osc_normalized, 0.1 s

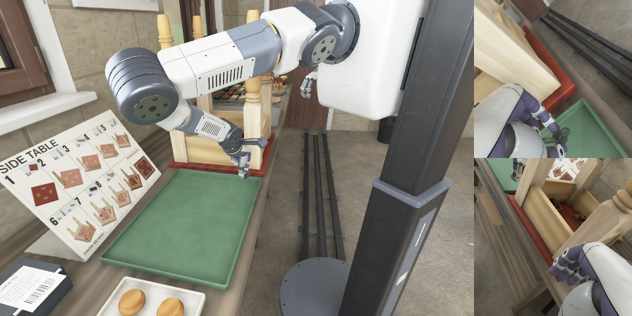R 477 -277 965, -12 7 -99, 17 98 5, 60, tips 15 9 124, 21 84 125, 4 85 126, -13 85 122, -28 87 109. L 294 243 815, 0 0 -100, -63 78 0, 5, tips 15 -33 124, 16 -61 125, 6 -44 66, -9 -40 59, -21 -39 53. Base. Camera -342 644 1284, 76 -45 -47, -52 -85 -3

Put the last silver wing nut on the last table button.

[0.000, 0.000, 0.000, 0.000, 0.000, 0.000, -0.25, 0.000, 0.000, 0.000, 0.000, 0.000, 0.000, 0.000, 0.000, 0.000, 0.000, 0.000, 0.000, 0.000, 0.000, 0.000, 0.000, 0.000, 0.000, 0.000, 0.000, 0.000, 1.00, 0.000, 0.000, 0.000, 0.000, 0.000, 0.000, 0.000, 0.000, 0.000, 0.000, 0.000, 0.000, -0.002, -0.007, -0.003, 0.000, 0.000, 0.000]
